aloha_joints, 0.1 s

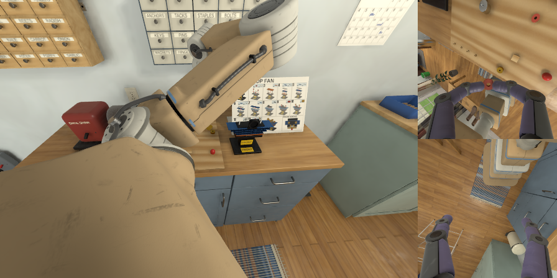R joints 134 26 -94 120 -83 41 95, 295 -181 255, 0 0 -100, 0 100 0, 126, tips 0 -74 146, 0 74 147. L joints 118 1 92 113 60 50 -34, 143 530 190, -48 -4 -88, 88 3 -48, 12, tips 0 16 130, 0 -13 130. Torso joints 540. Base. Head 65 42. Camera 54 77 521, 31 67 -67, 91 -42 0
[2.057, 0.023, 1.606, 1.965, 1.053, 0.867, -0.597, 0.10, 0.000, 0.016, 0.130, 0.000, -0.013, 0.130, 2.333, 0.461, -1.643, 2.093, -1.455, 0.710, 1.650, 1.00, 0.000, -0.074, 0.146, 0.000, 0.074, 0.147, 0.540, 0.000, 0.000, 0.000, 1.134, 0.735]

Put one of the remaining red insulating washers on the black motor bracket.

[2.152, 0.005, 1.715, 1.784, 1.173, 0.957, -0.564, 0.00, 0.000, 0.013, 0.128, 0.000, -0.008, 0.128, 2.333, 0.463, -1.643, 2.093, -1.455, 0.711, 1.650, 1.00, 0.000, -0.074, 0.146, 0.000, 0.074, 0.147, 0.540, 0.000, 0.000, 0.000, 1.134, 0.735]
